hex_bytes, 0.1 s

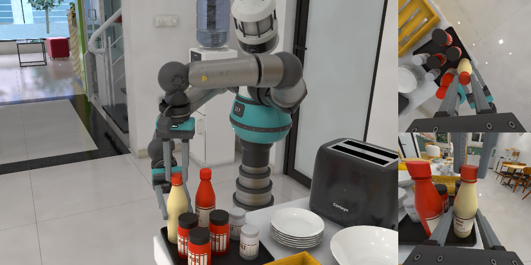R -51 496 820, 26 34 -90, -96 0 -28, 49. L -51 399 820, 1 100 0, -99 1 12, 27. Camera 575, 0 34 94, 100 0 0

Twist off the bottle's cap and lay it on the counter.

8008008008008008007637FF8008007FC81357CFEF
